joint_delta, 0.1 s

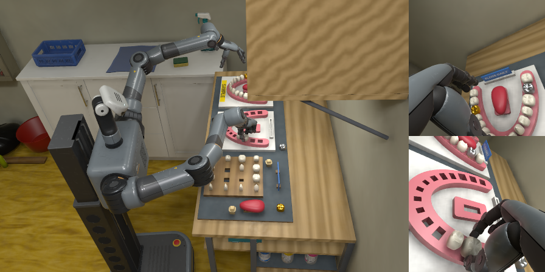R joints 100 14 -86 76 81 -50 36, 570 244 66, -1 -5 -100, 62 79 -4, 15, tips 16 23 123, 25 65 125, 6 45 64, -14 43 57. L joints -42 114 47 76 104 -61 12, 539 625 229, 1 0 -100, -96 -29 -1, 96, tips 17 13 122, 29 -106 123, 6 -107 125, -18 -107 121. Torso joints 579. Camera 473 -1008 1270, -6 73 -69, 100 -1 -9

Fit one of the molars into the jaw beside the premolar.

R500500501500501498499486t500499500i500499500m500499501r500500500 L500501500499501500499500
